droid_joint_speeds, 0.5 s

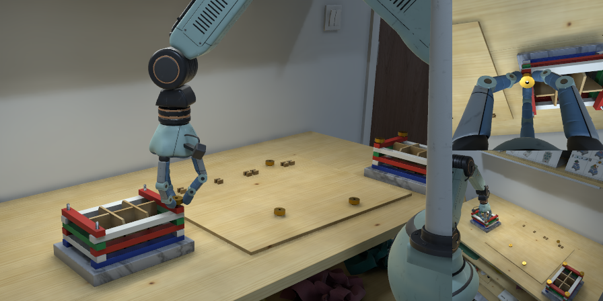R joints -30 37 100 -4 39 -18, 437 261 112, -1 0 -100, 62 78 -1, 20, tips 0 -19 146, 16 7 146, -16 8 146. Torso joints 308. Base. Camera -402 884 514, 71 -64 -28, -66 -75 1

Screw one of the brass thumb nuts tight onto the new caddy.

[0.00, 0.01, -0.01, 0.00, 0.01, 2.23, 0.96, 0.000, 0.000, 0.000, 0.003, 0.001, 0.003, 0.000, 0.000, 0.000, 0.000, 0.000, 0.000, 0.000]
